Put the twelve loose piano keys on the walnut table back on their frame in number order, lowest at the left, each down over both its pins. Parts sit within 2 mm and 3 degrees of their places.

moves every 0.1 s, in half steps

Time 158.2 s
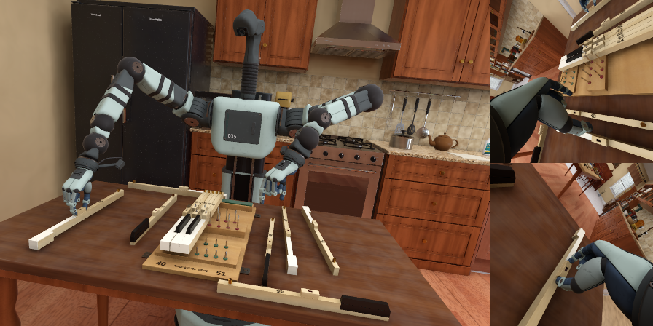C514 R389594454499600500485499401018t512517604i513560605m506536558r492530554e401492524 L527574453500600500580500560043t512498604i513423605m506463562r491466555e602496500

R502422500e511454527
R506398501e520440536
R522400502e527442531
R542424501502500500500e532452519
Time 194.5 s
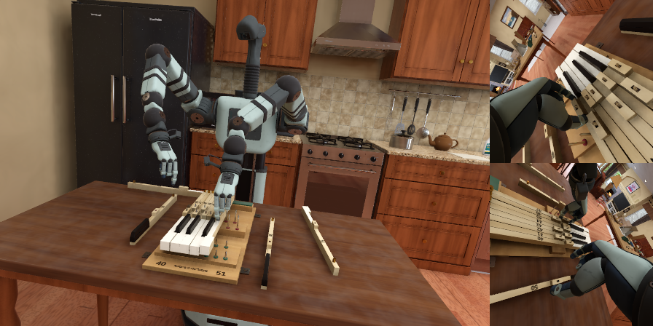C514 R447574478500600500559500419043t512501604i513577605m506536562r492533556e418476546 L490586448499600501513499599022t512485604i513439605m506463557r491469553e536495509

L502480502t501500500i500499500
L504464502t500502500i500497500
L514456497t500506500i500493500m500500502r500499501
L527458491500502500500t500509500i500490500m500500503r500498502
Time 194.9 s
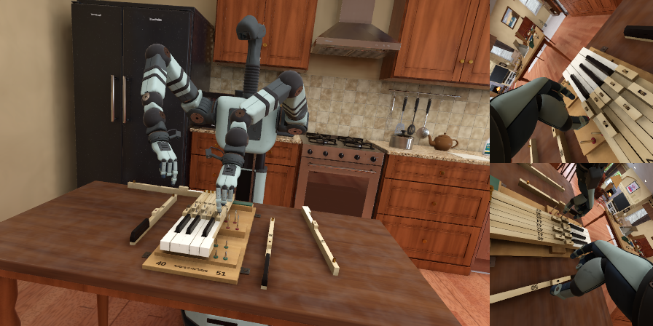C514 R447574478500600500559500419043t512501604i513577605m506536562r492533556e418476546 L492579448499600501513499599027t512488604i513434605m506463558r491469553e538491510

L552472478t500511500i499489500m500500504
L577490468500502500500t500509500i499491500r500498502e557498486
L600500457m500500502e571506482
L608502454498502500500i500498500
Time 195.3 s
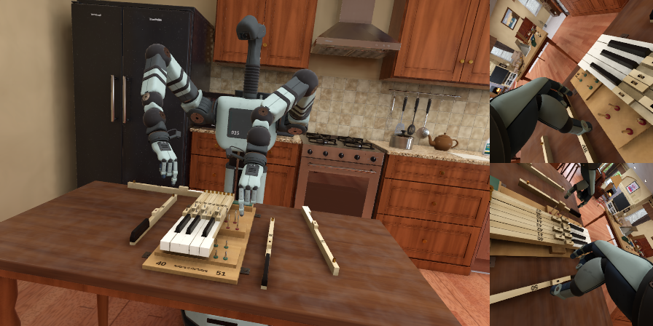C514 R447574478500600500559500419043t512501604i513577605m506536562r492533556e418477546 L509577439499600501514499599042t512498604i512423605m506463561r491467555e550489509

L600506457
L581514467500502498500
L554538478500502498500m500500501
L529558489
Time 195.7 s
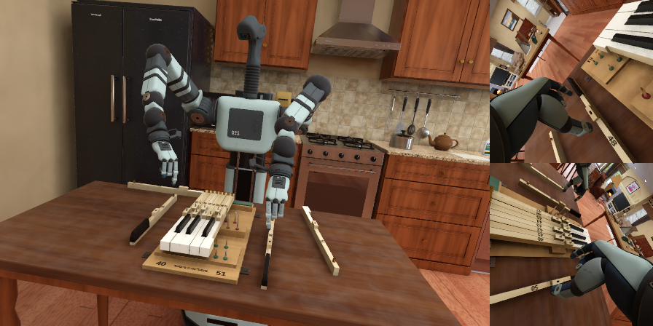C514 R447574478500600500559500419043t512501604i513577605m506536562r492533556e418476547 L525583433500600501516499599043t512499604i512423605m506464562r491466556e560492506

L514554497
L504536500
L500518502
hold
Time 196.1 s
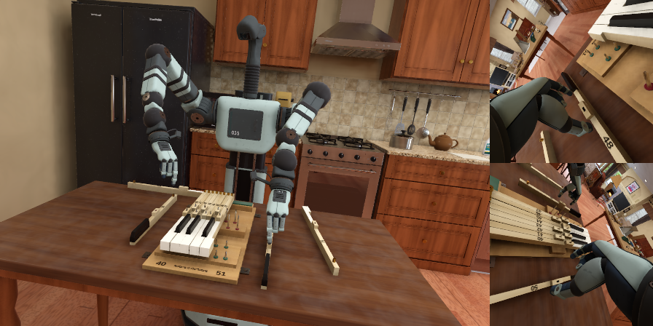C514 R447574478500600500559500419043t512501604i513577605m506536562r492533556e418476547 L526590432500600500516500599043t512499604i512423605m506463563r491466556e560498504

L500498504
hold
hold
hold
L500498502
hold
L500498502
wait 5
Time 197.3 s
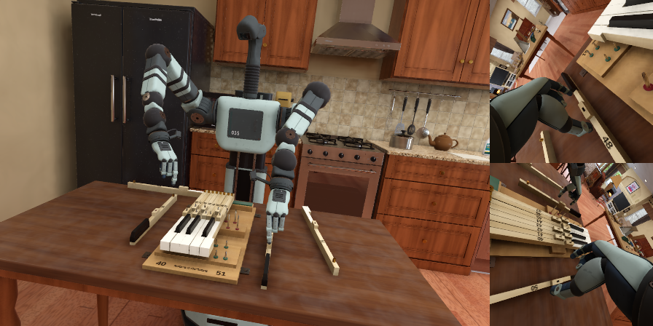C514 R447574478500600500559500419043t512501604i513577605m506536562r492533556e418476546 L525590432500600500516500599043t512499604i512423605m506463563r491466556e560498504

L500506504498500502500t500497500i500503500
L502514504t500493500i500507500
L502518504t500490500i500510500
L502520502t500489500i500511500
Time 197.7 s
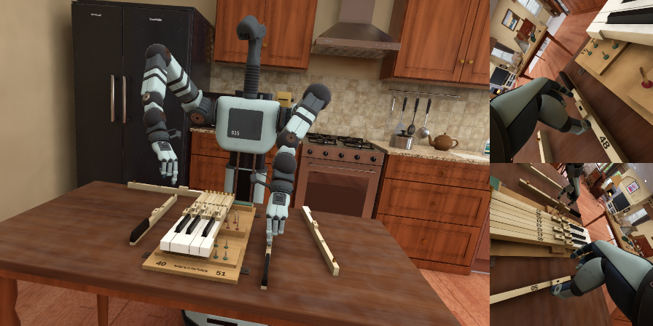C514 R447574478500600500559500419043t512501604i513577605m506536562r492533556e418476547 L525592432499600500516500599036t512495604i512428605m506463563r491466556e560499503

L500518502t500490500i500510500
L500512502t500492500i500505500
Lt500499500i500504500
Lt500502500i500502500
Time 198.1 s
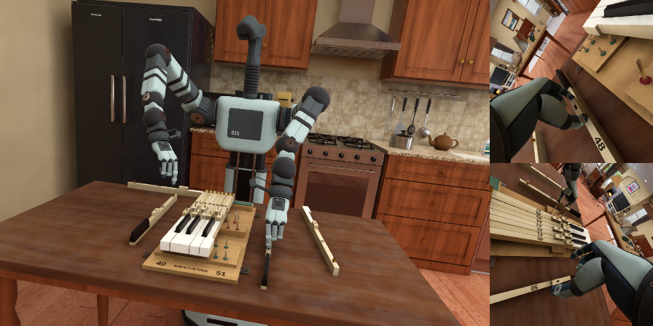C514 R447574478500600500559500419043t512501604i513577605m506536562r492533556e418476547 L525596432499600500516500599021t512485605i512438606m506463563r491466556e560502502

Lt501496499i501508498m500500499r500500499
Lt501488498i502514497m500500497r500500497
Lt501483497i502517496
Lt501484497i502515496m500500497
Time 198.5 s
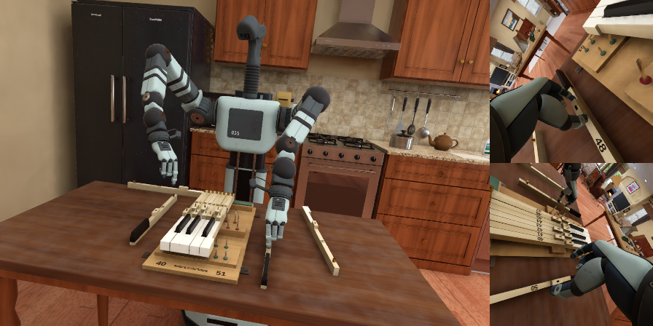C514 R447574478500600500559500419043t512501604i513577605m506536562r492533556e418476547 L525596432499600500516500599020t512485604i513441605m506463561r491466554e560502502

Lt501482497i502516496r500503499
Lt501483496
Lr500502500
Lr500502501
hold
Lr500501501
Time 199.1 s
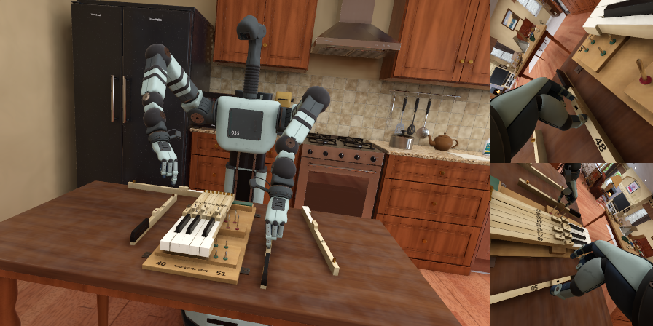C514 R447574478500600500559500419043t512501604i513577605m506536562r492533556e418476547 L525596432499600500516501599019t512484604i513441605m506463559r492470554e560502502

hold
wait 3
L502484502
L502464502
L500432502
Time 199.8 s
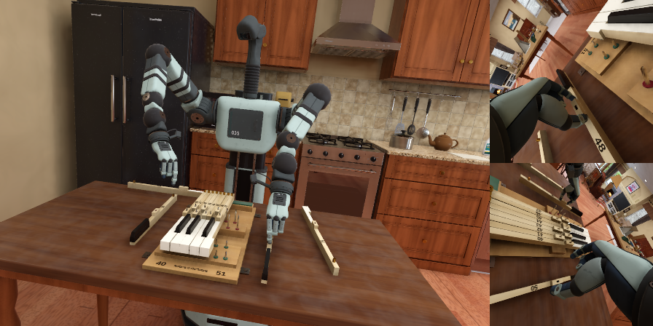C514 R447574477500600500559500419043t512501604i513577605m506536562r492533556e418476547 L526592432499600499516501599019t512484604i513441605m506463559r492470554e560499503

L498410504
L491406513
L478420520
L461450532
